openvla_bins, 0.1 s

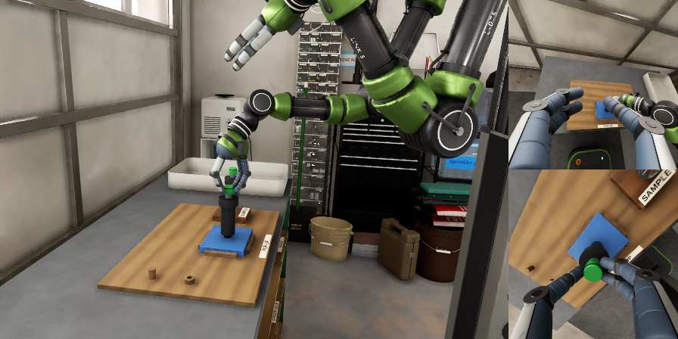R -69 48 1064, -11 97 23, 81 -5 59, 22, tips 0 -21 145, 12 18 146, -12 18 146. L -29 -216 753, -68 56 47, 27 -41 87, 28, tips 0 23 145, 12 -22 146, -12 -22 147. Base. Camera 1295, 3 -97 -25

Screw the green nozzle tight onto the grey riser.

128 128 128 132 97 120 55 128 128 128 128 129 128 128 129 128 128 128 128 128 128 128 58 128 128 128 128 128 128 128 128 128 128 128 128
